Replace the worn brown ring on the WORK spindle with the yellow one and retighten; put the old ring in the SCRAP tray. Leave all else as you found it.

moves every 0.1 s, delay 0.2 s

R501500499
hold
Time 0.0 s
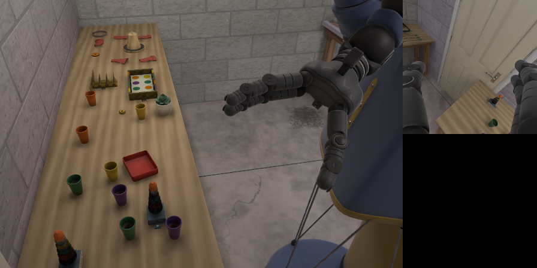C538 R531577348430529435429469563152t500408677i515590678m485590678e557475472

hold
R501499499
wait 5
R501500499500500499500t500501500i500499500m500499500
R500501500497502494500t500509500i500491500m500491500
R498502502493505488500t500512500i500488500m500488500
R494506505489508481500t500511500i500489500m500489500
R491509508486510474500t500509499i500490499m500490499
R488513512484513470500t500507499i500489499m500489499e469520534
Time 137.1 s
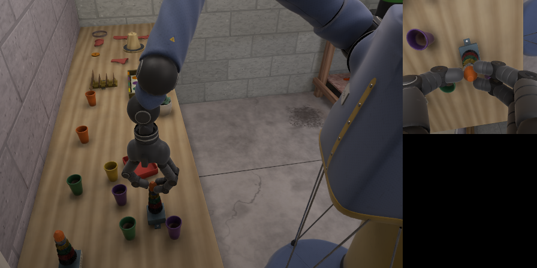C538 R468672411500600500599500489014t500478659i515514660m485516660e508523493

R500499499500517500500t500513493i500491495m500489495
R501499500500526500500t500512494i500490495m500489495
R501499500500529501500t500512494i500489495m500488494e494512507
R501499500501530501500t500514493i500488494m500487493
R501499499500529500500t500515491i500486493m500485492
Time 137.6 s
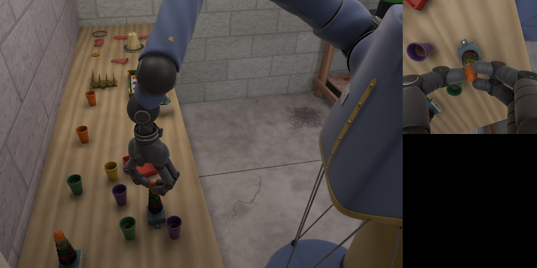C538 R468672411500600499590500457010t500482658i515514660m485515660e506527497

R501499499500529500500t500516490i500486492m500484491e495511507
R501499500500530501500
R501499499501529501500t500516491
R501499500501529500500
R501499499500529500500e495511505
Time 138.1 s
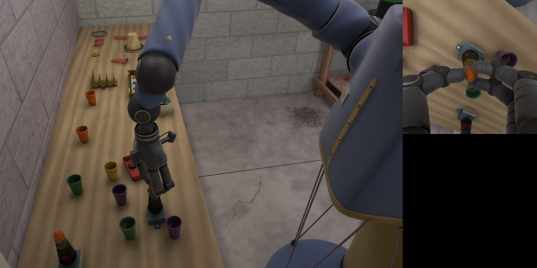C538 R468672411500600499553499415010t500482658i515514660m485515660e504533501

R501499499500530501500
R501499499501529501500
R501499500501529500500
R501499499501529500500e496511503
R501499499501529500500
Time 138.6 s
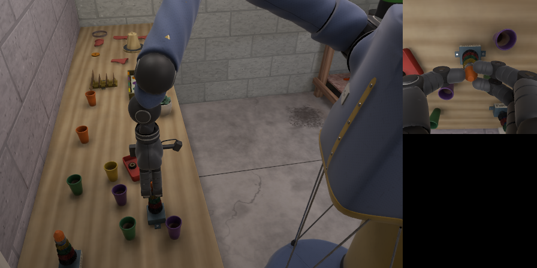C538 R468672411500600499500499400010t500482658i515514660m485515660e501539505

R501499499501529500500
R501499499500529500500e496510503
R501499499500529500500
R501499499501529500500
R501499499501529500500
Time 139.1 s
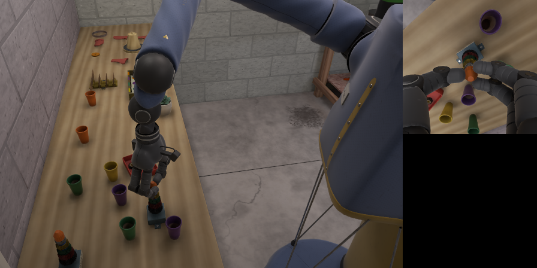C538 R468672411500600499447499415010t500482658i515513660m485515661e499545507

R500499500501529500500e497510502
R500499499500492500500i500489493m500482489
hold
hold
hold
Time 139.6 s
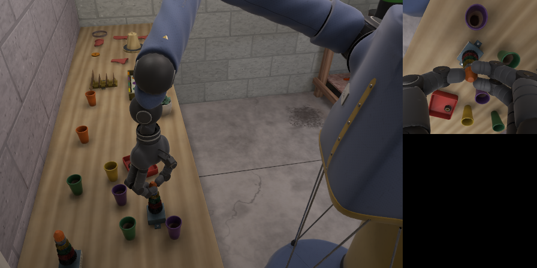C538 R469672411499600499434499425009t500482658i515512660m485516661e499547508

hold
R500499499501506499500
R500499500501512498500
R499499500501513499500
R500499500501511499500
R500499500500506499500
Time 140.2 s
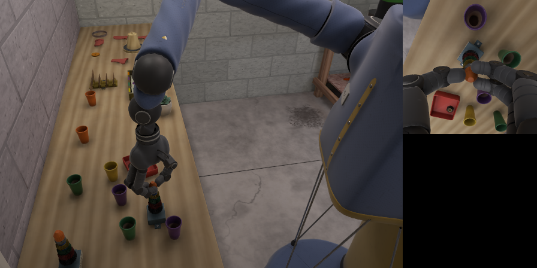C538 R469672410500600500424500435008t500482658i515510659m485517661e498549507

Rt500515492i500491494m500480488
hold
hold
R501499499500500500500
hold
hold
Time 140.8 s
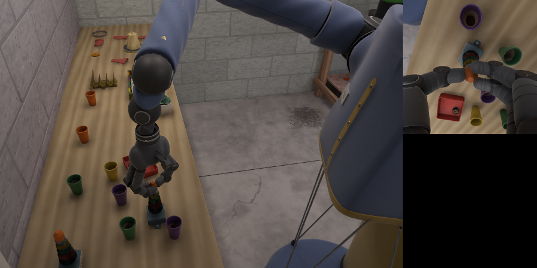C538 R469672410500600500421500439008t500482658i515510659m485517661e498550508

hold
R501499499500500500500
hold
hold
hold
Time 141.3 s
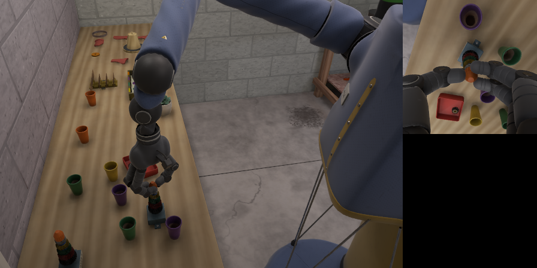C538 R469672410500600499421499439008t500482658i515510659m485517661e498549508

R500499499501498499500t500510495i500494497m500485492
R500498500501496499500t500503499i500498499m500495498
R500496500t500499500i500501500m500501500
R499493500t500498500i500502500m500502500
R499486500t500497499i500503499m500504499
R500479500500500500500t500496500i500505499m500505500
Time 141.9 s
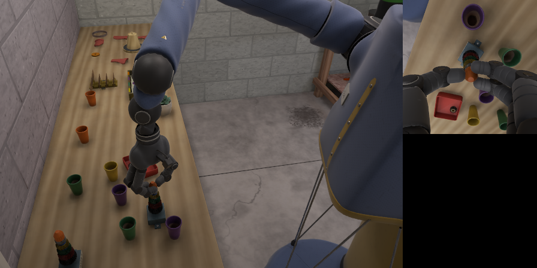C538 R469671410500600500423500436011t500481659i515512660m485517661e498549508

R502474500t500487502i500516499m500512500
R504472500499500502500t500490501m500509499e508483506
R509471503498500505500
R514470505497500507500
R520471508495500510500i500502501m500501500
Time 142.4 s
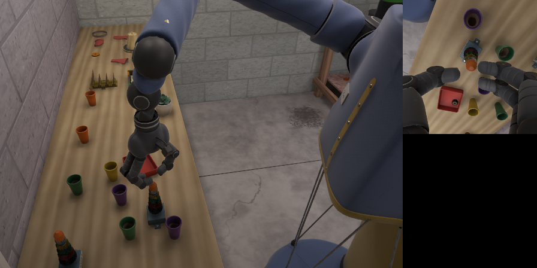C538 R469659411498600499423498436035t500470659i515526659m485528660e502540512

R523472510494500512500
R522476509494500512500t500501500
R518481507495500510500e514489524
R513487504497500507500
R508492502498500504500
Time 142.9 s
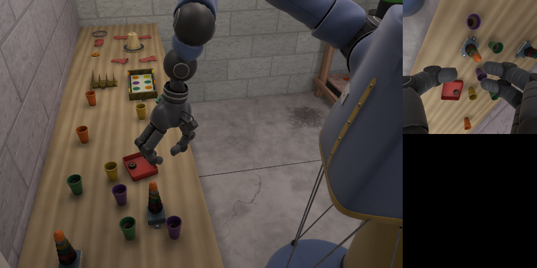C538 R479645416478597489426476437038t500469659i515530660m485529660e511532528

R504496500
hold
hold
hold
hold
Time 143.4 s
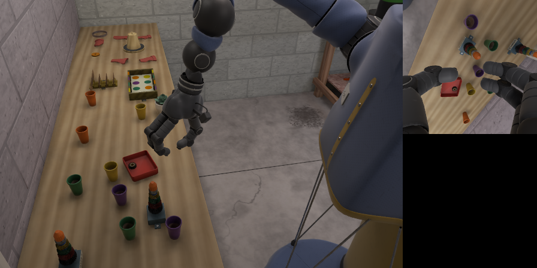C538 R482642417473595486427470438037t500470659i515530660m485529660e512530531

hold
hold
R501499498
hold
hold
R501499499
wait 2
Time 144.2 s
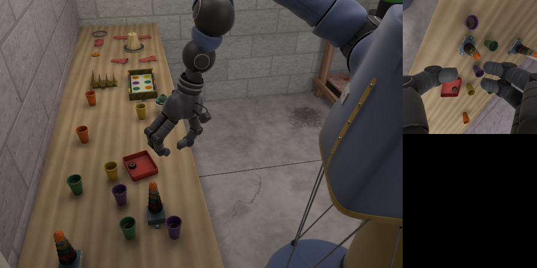C538 R482642417473595487427471438037t500470659i515530660m485529660e512530531

hold
hold
hold
hold
hold
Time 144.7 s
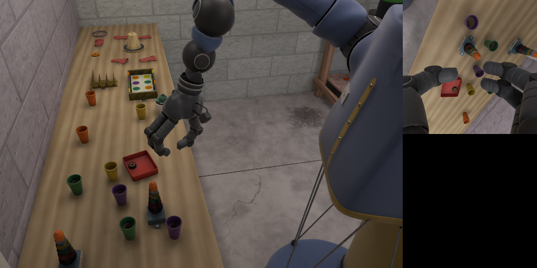C538 R482642417473595487427470438037t500470659i515530660m485529660e512530531

done
